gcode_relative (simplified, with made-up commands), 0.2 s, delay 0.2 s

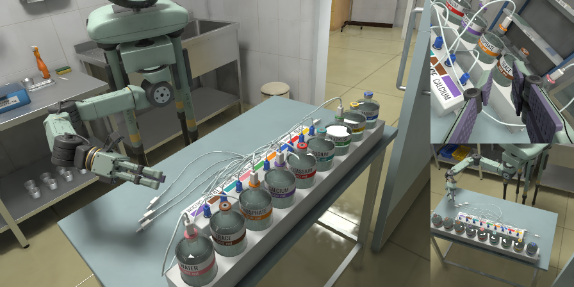R 823 -99 200, 55 80 -25, 75 -33 57, 26. Base. Camera 1464 -99 666, -82 21 -53, 31 94 -12

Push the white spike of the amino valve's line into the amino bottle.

G91 G1 X-18.4 Y-2.9 Z-7.9 A-6.7 B3.7 C2.9 S25.9
